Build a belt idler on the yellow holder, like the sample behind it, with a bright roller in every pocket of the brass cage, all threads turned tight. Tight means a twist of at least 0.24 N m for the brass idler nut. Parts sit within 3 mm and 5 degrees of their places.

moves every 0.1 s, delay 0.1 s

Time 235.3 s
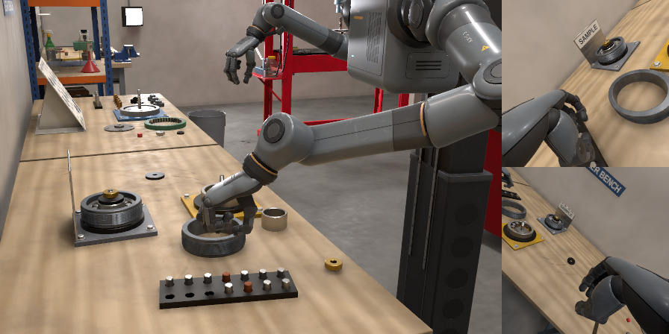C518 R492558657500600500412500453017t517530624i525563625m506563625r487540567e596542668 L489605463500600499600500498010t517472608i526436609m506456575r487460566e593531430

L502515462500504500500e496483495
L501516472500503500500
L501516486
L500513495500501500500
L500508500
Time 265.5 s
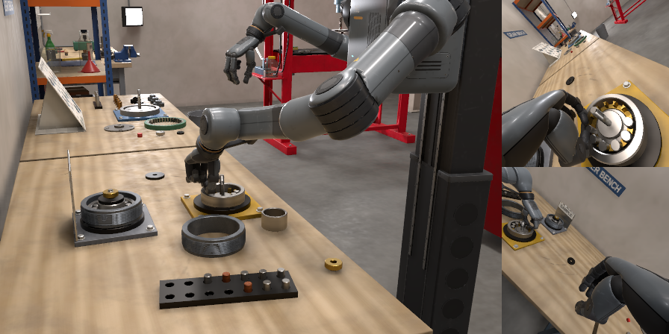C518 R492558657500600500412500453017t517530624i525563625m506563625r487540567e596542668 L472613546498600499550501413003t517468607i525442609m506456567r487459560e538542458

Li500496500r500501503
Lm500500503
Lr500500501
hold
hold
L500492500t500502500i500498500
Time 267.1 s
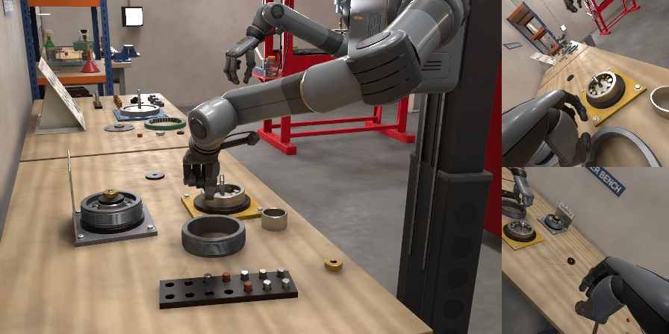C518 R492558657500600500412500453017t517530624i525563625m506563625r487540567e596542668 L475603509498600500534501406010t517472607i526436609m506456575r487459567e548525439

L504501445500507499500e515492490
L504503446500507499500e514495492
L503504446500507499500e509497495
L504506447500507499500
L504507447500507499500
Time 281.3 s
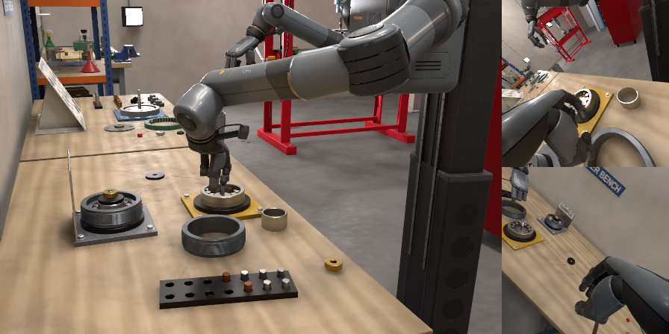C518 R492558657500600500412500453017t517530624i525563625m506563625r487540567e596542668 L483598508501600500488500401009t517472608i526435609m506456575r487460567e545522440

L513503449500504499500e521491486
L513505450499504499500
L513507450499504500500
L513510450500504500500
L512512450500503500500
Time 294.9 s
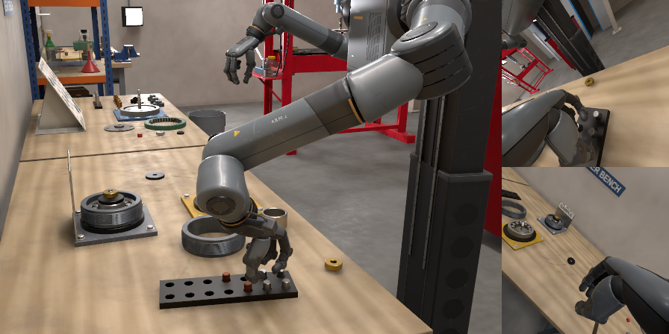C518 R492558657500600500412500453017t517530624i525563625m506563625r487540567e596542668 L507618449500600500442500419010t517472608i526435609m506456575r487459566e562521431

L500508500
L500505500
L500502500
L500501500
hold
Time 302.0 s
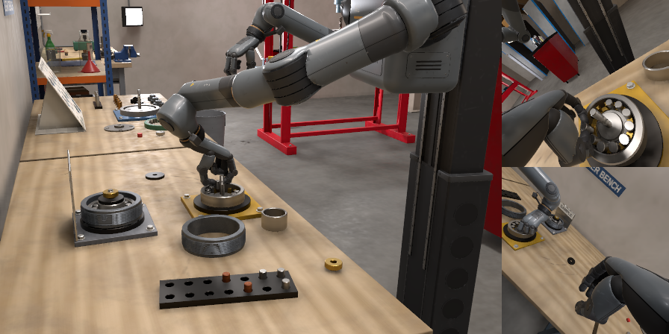C518 R492558657500600500412500453017t517530624i525563625m506563625r487540567e596542668 L478614559499600502418500443002t517468607i525443609m506456567r487458560e519535495

hold
hold
hold
hold
hold
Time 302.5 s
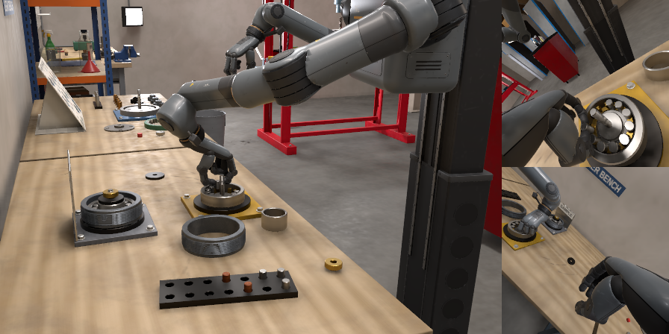C518 R492558657500600500412500453017t517530624i525563625m506563625r487540567e596542668 L478614559499600502418500443002t517468607i525444608m506456567r487458560e519535494

L500500499501500500500t500499500i500502500
Li500501500
Lt500501500i500499500
Lt500502500i500498500
Lt500502500i500498500
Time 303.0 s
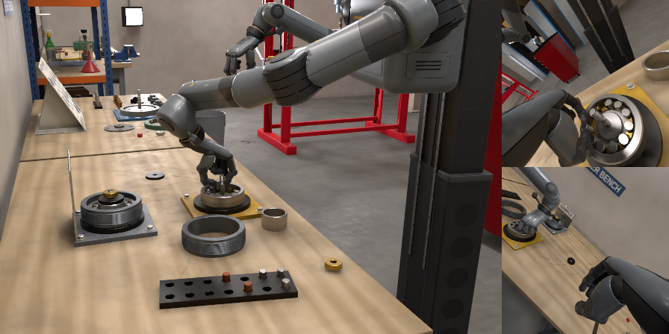C518 R492558657500600500412500453017t517530624i525563625m506563625r487540567e596542668 L478613559499600503418501443002t517469608i525443609m506456567r487458560e519535494

Lt500502500i500498500
Lt500502500i500498499
Lt500502500i500499499
hold
hold
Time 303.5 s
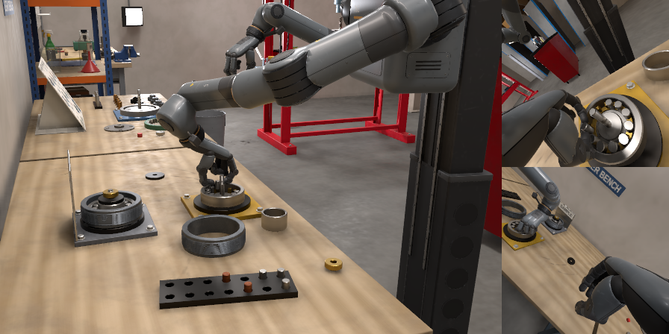C518 R492558657500600500412500453017t517530624i525563625m506563625r487540567e596542668 L478614559499600503418501443007t517471607i525440608m506456567r487458560e519535494

L500499500t500502500i500499500
L500493500i500496500m500500503r500501503
L500484498i500496501m500500505r500501504
L503476492t500499501i500497501m500500506r500501505
L507471483i500498501
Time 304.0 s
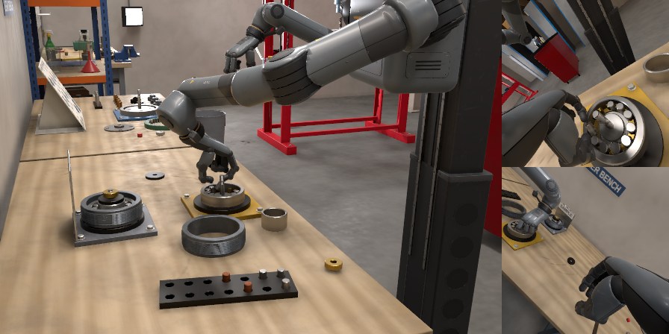C518 R492558657500600500412500453017t517530624i525563625m506563625r487540567e596542668 L478610558499600503418501443010t517473607i525437608m506456570r487459562e519534492

L510471470i500499500m500500503r500500503
L514474460e508487453
L516480454
L517484452499500499500
L517488451
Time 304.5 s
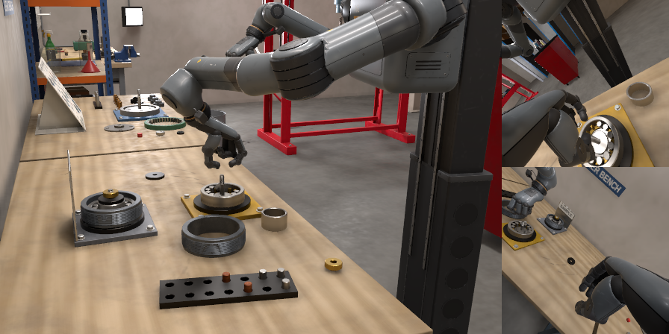C518 R492558657500600500412500453017t517530624i525563625m506563625r487540567e596542668 L484596542498600503418500443010t517472608i526436609m506456574r487460567e522528470

L517491450
L518494449e525488462
L518496449
L518498449
L517500450
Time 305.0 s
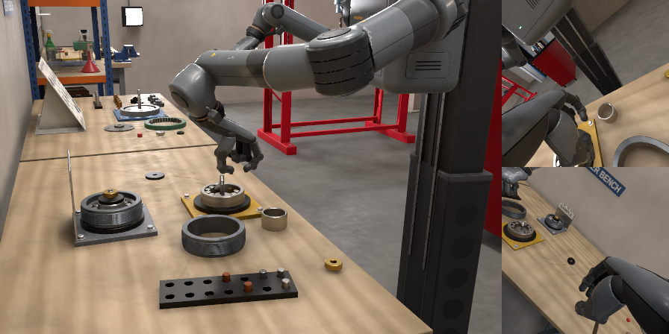C518 R492558657500600500412500453017t517530624i525563625m506563625r487540567e596542668 L493591515498600502418500443010t517472608i526436609m506456575r487459567e535523448

L517502450
L517503450499500499500e529487478
L517505451e526486482
L517507450e526486484
L517510451
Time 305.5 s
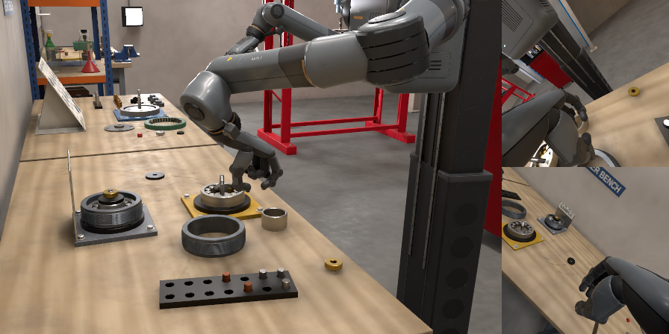C518 R492558657500600500412500453017t517530624i525563625m506563625r487540567e596542668 L503592488499600501418500443010t517472608i526436609m506456575r487459567e552516435

L517513451
L517516452
L516520454
L514525459499500500500
L512529465
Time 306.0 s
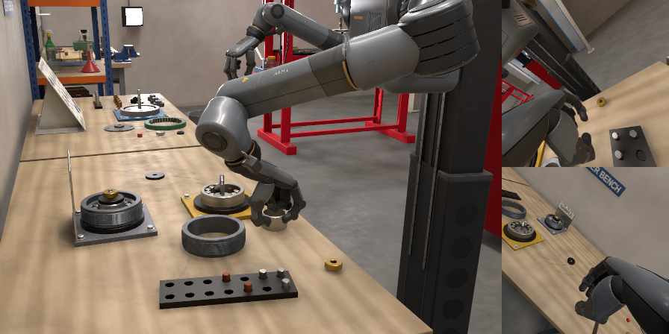C518 R492558657500600500412500453017t517530624i525563625m506563625r487540567e596542668 L512600463499600501418500443010t517472608i526436609m506456575r487459567e564513429

L508528476
L505525486e497508502
L502519494
L500515498499500500500
L500508500
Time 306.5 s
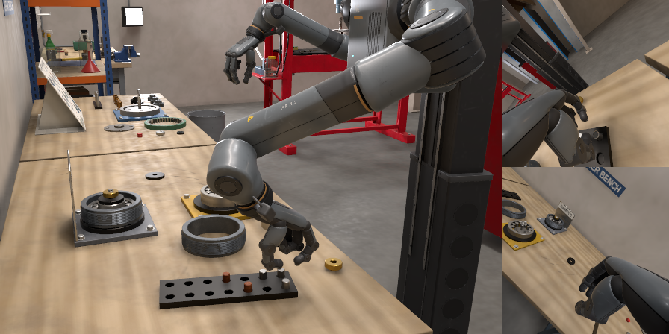C518 R492558657500600500412500453017t517530624i525563625m506563625r487540567e596542668 L516613451500600501418500443010t517472608i526436609m506456575r487459567e565517429

hold
hold
L500505499
L499509499
L499511500
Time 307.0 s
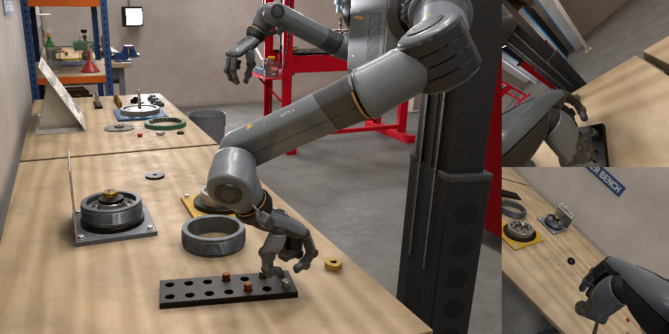C518 R492558657500600500412500453017t517530624i525563625m506563625r487540567e596542668 L516617450500600500418500443010t517472608i526436609m506456575r487459567e564519430

L500510500
L500507500
L500504500
L500502500
hold
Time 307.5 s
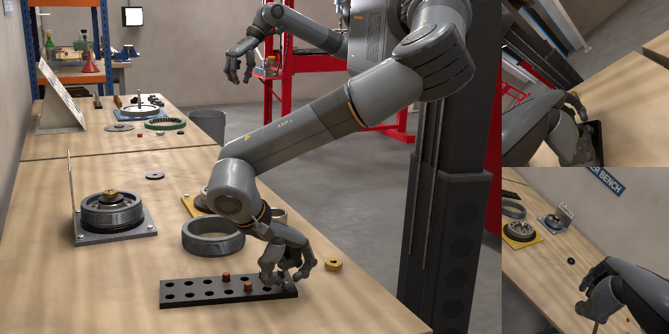C518 R492558657500600500412500453017t517530624i525563625m506563625r487540567e596542668 L516621450500600500418500443010t517472608i526436609m506456575r487459567e563521431

hold
Lt501497499i500503500
Lt500495499i499505500
hold
Li500505500
Li499505500
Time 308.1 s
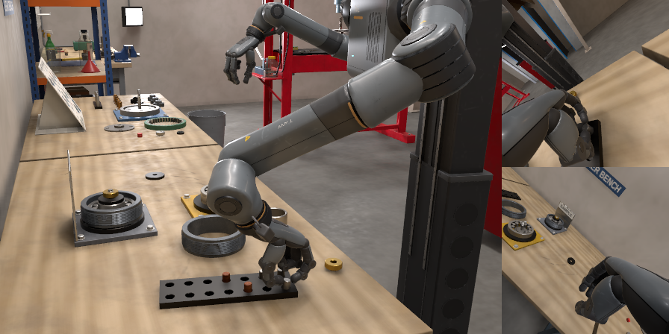C518 R492558657500600500412500453017t517530624i525563625m506563625r487540567e596542668 L516621450500600500418500443003t517468607i525440609m506456575r487459567e563521431

Lt501504500i500503500
Lt501500499i500501499r500500499
Lt501498499m500500497r500500497
Lt500495499i500502499
Lm500500497r500500497
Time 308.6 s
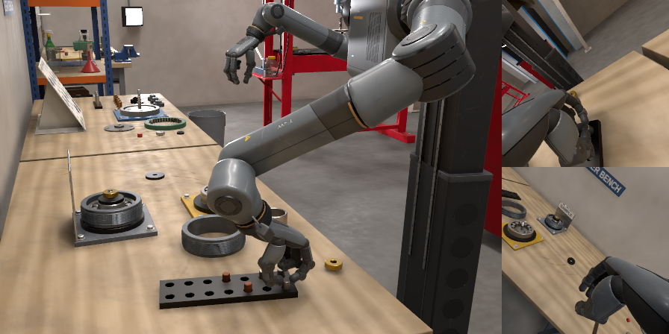C518 R492558657500600500412500453017t517530624i525563625m506563625r487540567e596542668 L516621450500600500418500443003t518469607i525443609m506456573r487459565e563521431

Lm500500497r500500497
Li500503499m500500497r500500497
Lm500500497
L500499500t501497499r500499498
L500492500m500499498
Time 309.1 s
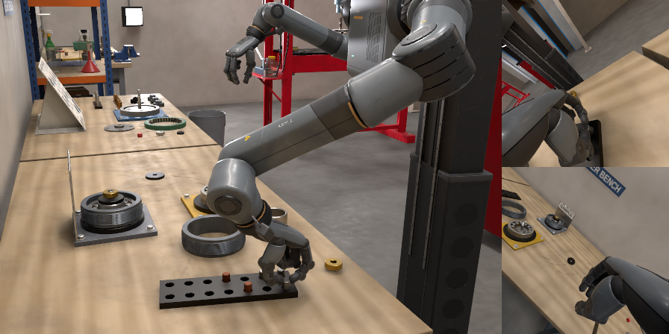C518 R492558657500600500412500453017t517530624i525563625m506563625r487540567e596542668 L516621450500600500418500443001t517468607i525443609m506456568r487459561e563521431

L500483501
L499473504500501500500
L498464509500502500500
L495459519500503500500
L492459529500503499500
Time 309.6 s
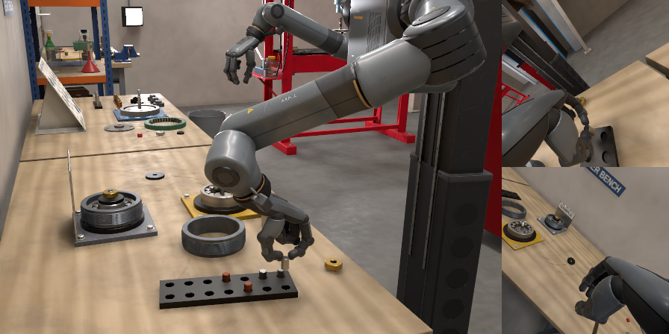C518 R492558657500600500412500453017t517530624i525563625m506563625r487540567e596542668 L515608453499600500417499445002t517468607i525444609m506455567r487458560e565516429

L489464537500503499500e489490502
L487469543500503500500e485495504
L486475547500503500500e480502507
L486481549500503499500e475506510
L485485551501503499500
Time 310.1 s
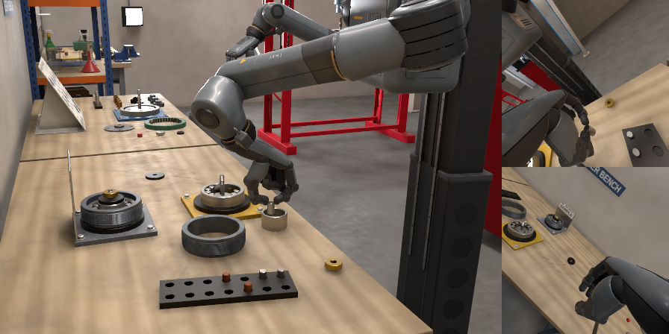C518 R492558657500600500412500453017t517530624i525563625m506563625r487540567e596542668 L509591475499600499414499450002t517468607i525444609m506455567r487458560e560511430

L485488551501503500500
L484491552500503500500
L484493553500503500500
L485496552501503500500e466510527
L485499552501503500500
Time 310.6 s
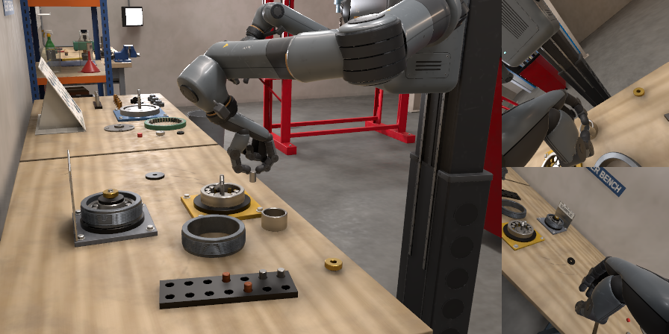C518 R492558657500600500412500453017t517530624i525563625m506563625r487540567e596542668 L500586503500600500411500455002t517468607i525444609m506455567r487458560e543518440

L484502553500503501500
L484504553500503501500
L485505552500503501500
L485508551500503501500e474507543
L485512551501504501500e476507547
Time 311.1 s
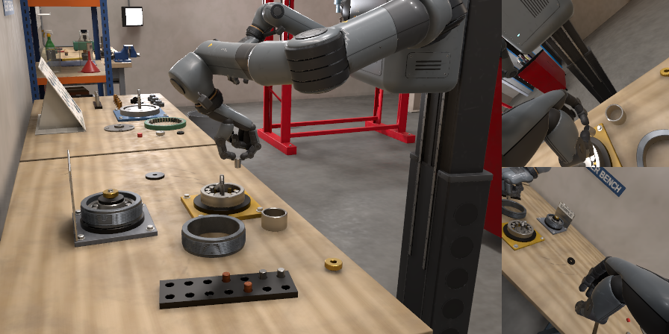C518 R492558657500600500412500453017t517530624i525563625m506563625r487540567e596542668 L492588531500600499408500460002t517468607i525444609m506455567r487458560e526524459

L485516549501503500500e481509549
L486522546501503500500e486510551
L488526541500503501500
L492527529
L494524517501501502500
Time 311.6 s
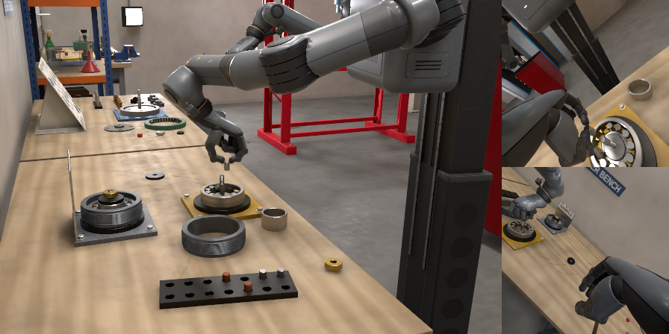C518 R492558657500600500412500453017t517530624i525563625m506563625r487540567e596542668 L485599556501600499406501466002t517468607i525444609m506455567r487458560e517529487

L497521507501501501500
L499516501
L500509499t500496499i500503499
L500503500
hold
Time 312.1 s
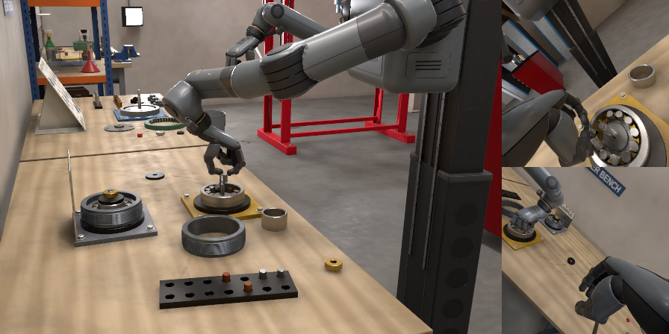C518 R492558657500600500412500453017t517530624i525563625m506563625r487540567e596542668 L483607559500600500406500466001t517467607i525444609m506455567r487458560e518532496

hold
hold
L499501498503500500500
L499503496505500500500
L500505497506500499500
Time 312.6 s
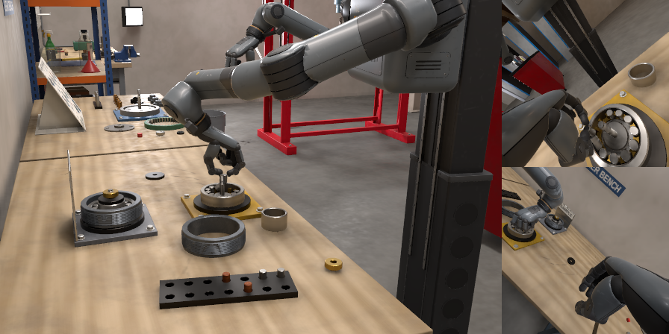C518 R492558657500600500412500453017t517530624i525563625m506563625r487540567e596542668 L483607559500600503406501466001t517467608i525443609m506455567r487458560e518533495

L500506498506500499500
L500506500
L500505503
L500504504
L500499499
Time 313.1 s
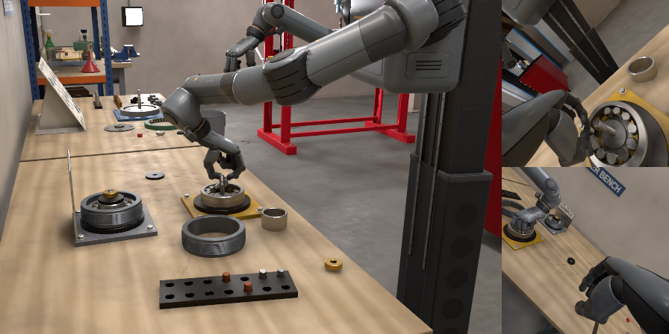C518 R492558657500600500412500453017t517530624i525563625m506563625r487540567e596542668 L483610559501600509406504467001t517467608i525443609m506455567r487458560e519535494

hold
hold
L500500500
hold
hold
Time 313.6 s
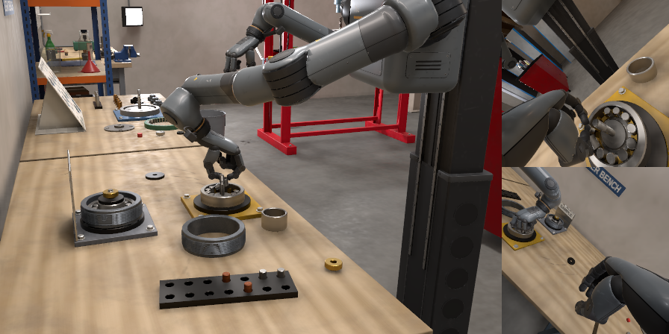C518 R492558657500600500412500453017t517530624i525563625m506563625r487540567e596542668 L483609558501600509406504467001t516467608i525443609m506455567r487458560e519535493

L500498500
L500496500499500500500t501497499
L500495502495500501500t501498499m500501501
L500495504492500501500r500500501
L501497504493500501500
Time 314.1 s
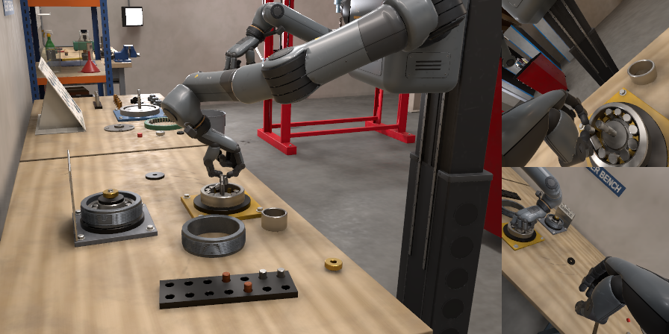C518 R492558657500600500412500453017t517530624i525563625m506563625r487540567e596542668 L483608559500600504406502466001t517467608i525444609m506456567r487458560e518534494

L501499502497500500500i500502499m500500501
hold
hold
L500500499501500500500
L499501498503500500500
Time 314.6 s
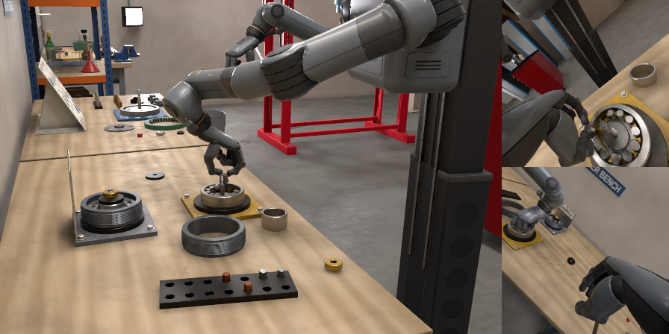C518 R492558657500600500412500453017t517530624i525563625m506563625r487540567e596542668 L483607559500600500406500466001t517468608i525444609m506456568r487458561e518533496

L498502496505500499500
L497503495506500499500
L498504496507500499500t500496499i500503499
L499504499507500499500
L500503502
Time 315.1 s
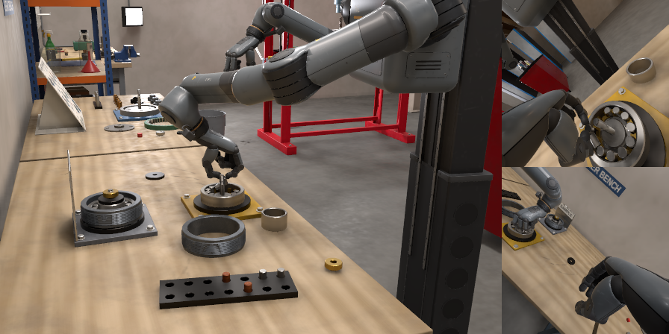C518 R492558657500600500412500453017t517530624i525563625m506563625r487540567e596542668 L483609558502599510406505467001t516467608i525444609m506456568r487458561e519535494

L501503504502500500500
L501503505
L501504503
L500504501
L499504500t501499499i500503499
